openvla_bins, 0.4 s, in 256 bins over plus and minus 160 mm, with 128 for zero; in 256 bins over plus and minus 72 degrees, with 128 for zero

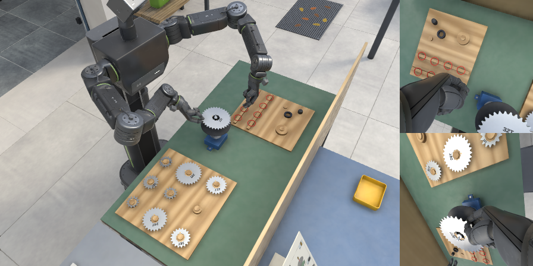R 21 -77 1422, 100 7 -2, -3 68 74, 0, tips 18 55 92, 17 65 106, 3 65 106, -8 27 57, -17 28 51. L 195 -134 1458, -69 69 22, -54 -28 -80, 0, tips 20 -62 87, 18 -69 106, 3 -70 105, -8 -27 57, -17 -29 51. Base. Camera 1259, -4 -62 -78

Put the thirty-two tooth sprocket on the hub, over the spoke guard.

128 128 128 128 128 128 0 128 128 128 128 128 128 128 128 128 128 128 128 128 128 128 128 128 128 128 128 128 1 128 128 128 128 128 128 128 128 128 128 128 128 128 128 128 128 128 128
